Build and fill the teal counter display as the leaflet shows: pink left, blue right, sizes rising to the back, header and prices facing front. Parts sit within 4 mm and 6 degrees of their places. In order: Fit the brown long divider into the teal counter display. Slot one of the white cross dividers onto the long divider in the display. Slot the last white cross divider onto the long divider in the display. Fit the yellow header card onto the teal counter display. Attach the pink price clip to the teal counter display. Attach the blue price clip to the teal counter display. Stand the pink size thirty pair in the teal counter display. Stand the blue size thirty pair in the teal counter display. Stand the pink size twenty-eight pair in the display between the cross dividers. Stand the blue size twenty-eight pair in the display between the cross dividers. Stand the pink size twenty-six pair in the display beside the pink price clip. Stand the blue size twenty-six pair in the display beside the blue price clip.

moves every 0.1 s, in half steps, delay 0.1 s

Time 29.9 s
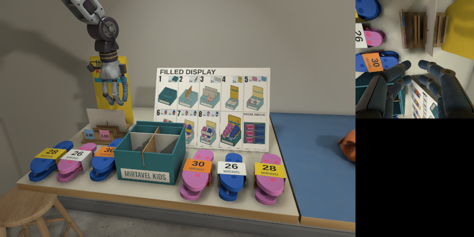C524 R435575471503600509521491597013t518486646i518515647m482515646r482485647e393445413

R429514576
R436518567502500501500
R445522558
R463528536502500501500
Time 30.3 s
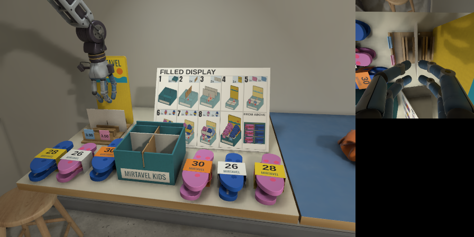C524 R422578485503600509521490597013t518486646i518515647m482515646r482485647e386449422

R483530520
R494520504
hold
hold
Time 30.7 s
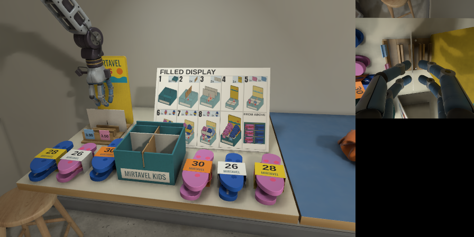C524 R419583488503599510521490597013t518486646i518515647m482515646r482485647e386452425

hold
hold
R501512498
R501526496
R501534496
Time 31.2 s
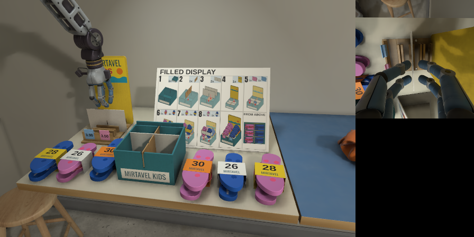C524 R419584487503599510521490597013t518486646i518515647m482515646r482485647e386452425

R499534497
R500532500
R500526500
R500516500
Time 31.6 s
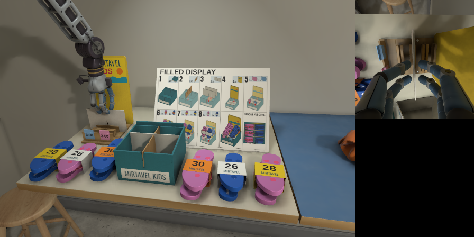C524 R419591487503599510521490597013t518486646i518515647m482515646r482485647e388456428

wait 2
Rt500501500i500498500m500499500r500502500
Rt500504500i500495500m500496500r500505500
hold
Rt500504500i500495500m500496500r500505500
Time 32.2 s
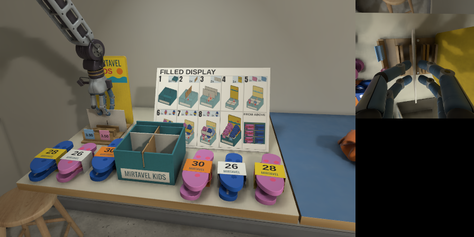C524 R419593487503599510521490597008t518488646i518513647m482513646r482488647e388457428

Rt500504500i500495500m500496500r500505500
Rt500504500i500495500m500496500r500505500
Rt500504500i500495500m500496500r500505500
Rt500499500i500500499m500498500r500500499
